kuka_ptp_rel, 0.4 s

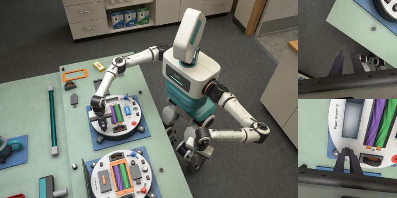R joints 94 16 -98 51 -83 87 -32, 611 -154 113, 0 0 -100, -92 40 0, 15. L joints 113 78 -97 110 100 -103 52, 382 399 208, 0 0 -100, 32 -95 0, 25. Torso joints 363. Base. Camera 948 705 1440, -41 -50 -77, -77 64 -1

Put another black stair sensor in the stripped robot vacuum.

R: PTP_REL {A1 -1.18, A2 0.10, A3 -0.34, A4 0.24, A5 -0.47, A6 -1.26, A7 0.14}
R: GRIP(0.0)
